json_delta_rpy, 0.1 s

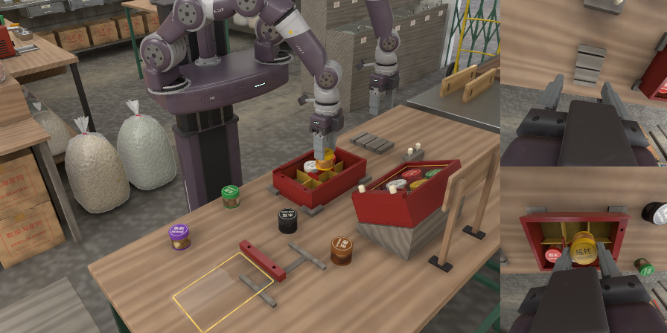R 421 111 139, 0 -2 -100, 32 -95 1, 50. L 316 446 143, 1 0 -100, 14 -99 0, 74. Base. Camera 1206 -576 731, -74 42 -52, 52 85 -7

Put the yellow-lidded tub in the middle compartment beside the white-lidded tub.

{"right": {"position": {"x": 0.6, "y": 4.0, "z": -2.0}, "rotation": {"roll": 0.0, "pitch": -0.2, "yaw": -2.0}, "grip": 0.50}}
